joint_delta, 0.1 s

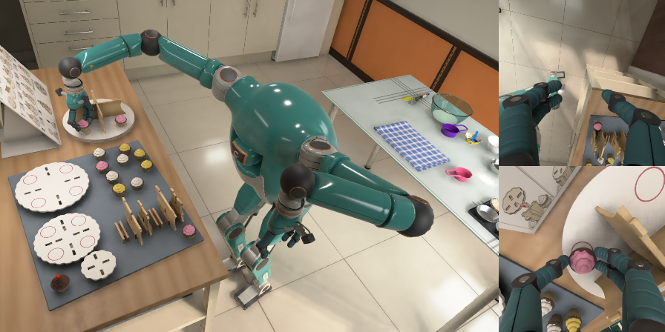R joints 101 90 -85 75 -76 82 -30, 531 -505 58, 0 0 -100, -80 -60 0, 36, tips 0 -27 145, 12 26 146, -12 27 146. L joints 120 113 -70 123 -62 104 40, 340 377 221, 0 1 -100, 100 0 0, 59, tips 0 39 146, 12 -38 146, -12 -38 146. Torso joints 414. Base. Camera 789 691 981, -51 -52 -69, -79 59 13

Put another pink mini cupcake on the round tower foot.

R492498499501499490501486t500503499i500499500m500498500 L500500500500500500500501t500501500i500500500m500500500 B500500500
